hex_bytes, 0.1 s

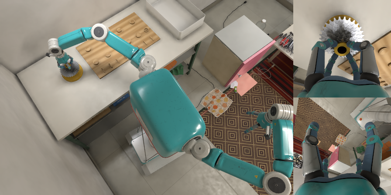R 552 1050 268, 0 100 0, -49 0 87, 126, tips 0 -73 123, 72 0 123, 0 72 123, -72 0 123. L -557 1220 733, -2 100 1, -62 -2 79, 35, tips 0 24 122, 24 0 123, 0 -24 122, -24 0 122. Base. Camera 1332, -1 93 37, 100 1 0

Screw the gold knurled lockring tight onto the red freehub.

8008008008008008000008008008008008008008008008008008008008008008097FF7FF839D5E800800800800800800800800800800800800800800800
